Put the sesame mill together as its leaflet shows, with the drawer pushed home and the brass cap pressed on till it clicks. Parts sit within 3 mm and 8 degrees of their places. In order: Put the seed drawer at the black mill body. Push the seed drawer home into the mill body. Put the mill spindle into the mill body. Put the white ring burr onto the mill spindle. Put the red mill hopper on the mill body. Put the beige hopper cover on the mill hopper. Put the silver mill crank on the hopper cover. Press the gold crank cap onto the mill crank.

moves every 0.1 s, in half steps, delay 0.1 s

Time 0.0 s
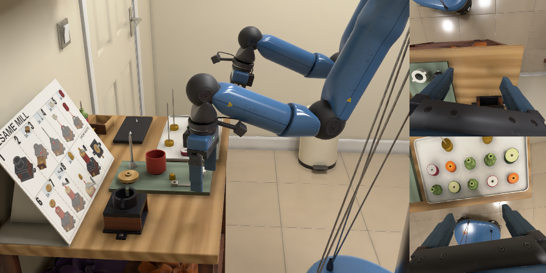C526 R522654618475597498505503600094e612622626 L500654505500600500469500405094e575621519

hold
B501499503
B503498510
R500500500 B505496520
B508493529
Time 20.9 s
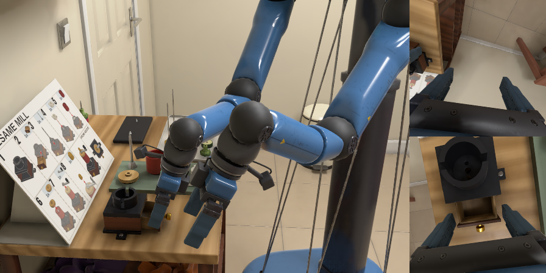C526 R473674498466594502508501600094e528623568 L494637434454588493504495400094e573618489

R544508496
R534506498
R518504500
hold
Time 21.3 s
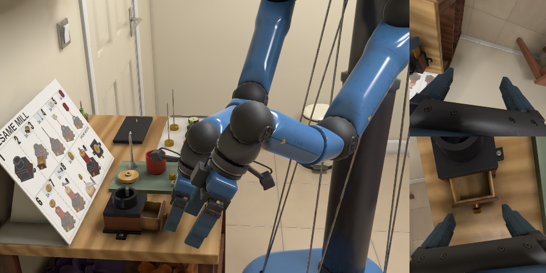C526 R482676498466594502508501600094e534627569 L494637434454588493504495400094e573618489

R500500500500500502500
R500498500500500502464
hold
hold
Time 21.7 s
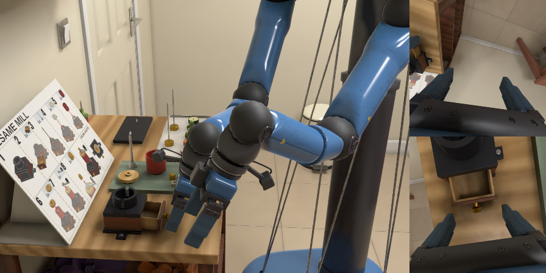C526 R482676498466594502508500600094e534627569 L494637434454588493504495400094e573618489

hold
R500500500
hold
hold
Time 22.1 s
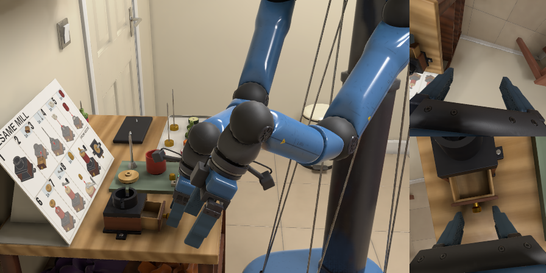C526 R481676498466594502508500600058e534627569 L494637434454588493504495400094e573618489

hold
R494498501
R480500503
R470500503
R464498504
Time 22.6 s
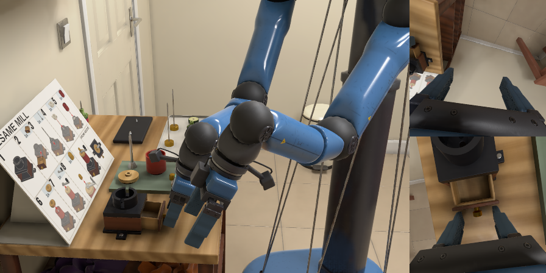C526 R478676498466594503508500600058e532626569 L494637434454588493504495400094e573618489

R462498505
R464500504
R470500503
R478498501
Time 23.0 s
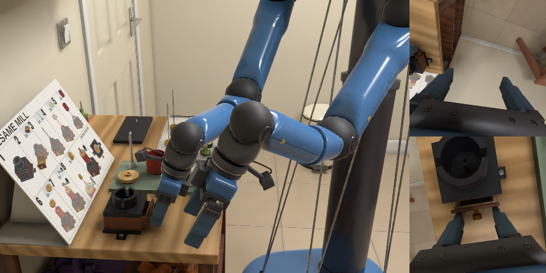C526 R470676499466594503508500600058e529623568 L494637434454588493504495400094e573618489

R486498501
hold
R496498501500500500500
hold
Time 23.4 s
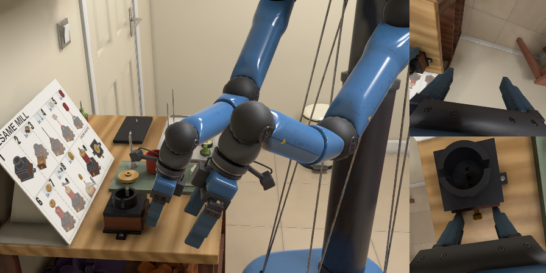C526 R468676499466594503508500600058e527622567 L495637434454588493504495400094e573618489

hold
R512488499496504501500
R525476501492512502500
R527468510484524500500
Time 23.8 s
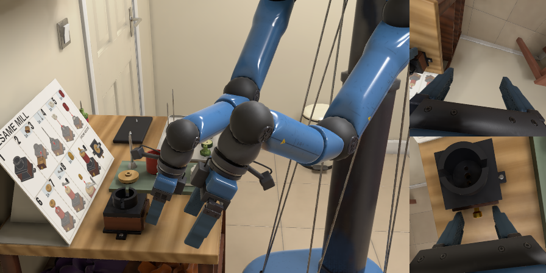C526 R470674499466594502511502599058e527623568 L494637434454588493504495400094e573618489

R521462522475536499482
R514456536469546497500
R509454549464552496500
R501456559461556492500
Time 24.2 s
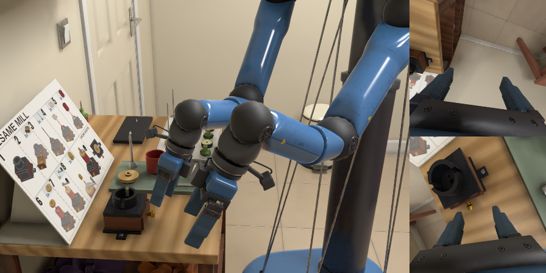C526 R474665504466594492540522589057e531630575 L494637434454588493504495400094e573618489

R496458564461556490500
R491460570463554490500
R488462574464554488500
R483462580466556485500
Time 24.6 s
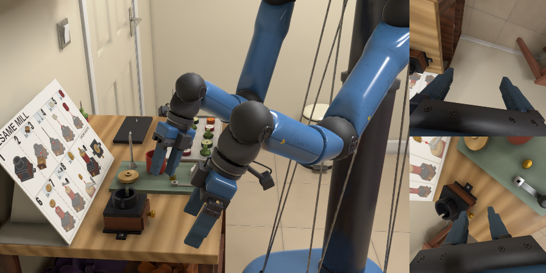C526 R473656519466592478573540555040e533639588 L494637434454588493504495400094e573618489

R480464583465556483500
R477470587467556481500
R473472590469556480500
R470476591469556480500
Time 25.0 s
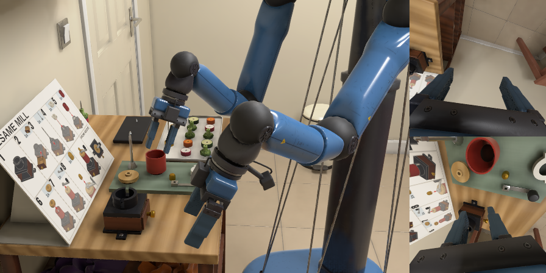C526 R469648538467589469593537507040e533644600 L494637434454588493504495400094e573618489

R466482594471556480500
R462488593475558479500
R459496589477558479500
R461506572479552480500
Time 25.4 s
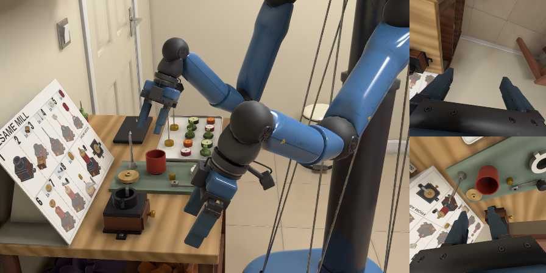C526 R460645559466587464589519459040e532647610 L494637434454588493504495400094e573618489

R465514555484544483500
R473520533489536486500
R480520513490526490500
R491512504495514495500
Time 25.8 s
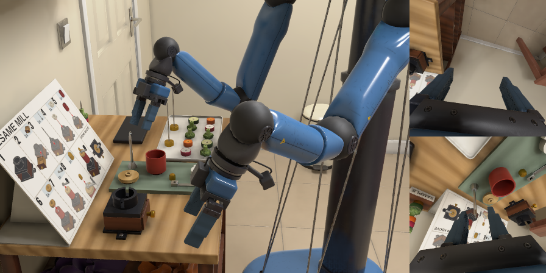C526 R453649569465587464572500431040e531647615 L494637434454588493504495400094e573618489

hold
hold
R492518492
R480540484
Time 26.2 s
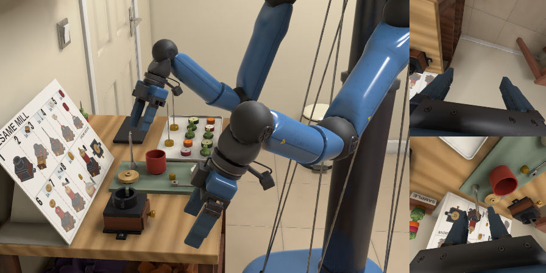C526 R452650569465587465571500429040e531647615 L494637434454588493504495400094e573618489

R478548483
R480544482
R484538485
R487530489498500502460
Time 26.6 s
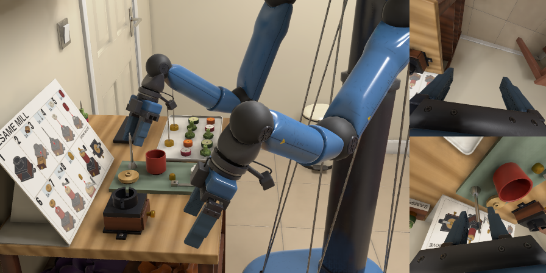C526 R447661565465587465571500429040e532647615 L494637434454588493504495400094e573618489

R492516494
R498504498500500500500
R500500500
hold
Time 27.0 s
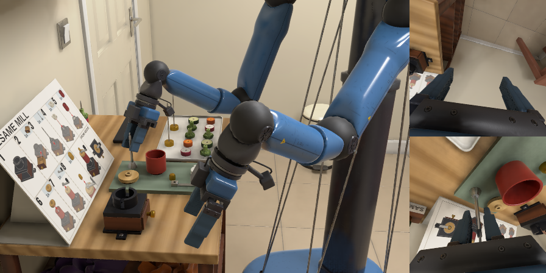C526 R446663564465587464571500429012e532647615 L494637434454588493504495400094e573618489

hold
hold
hold
R500484500
R501468496
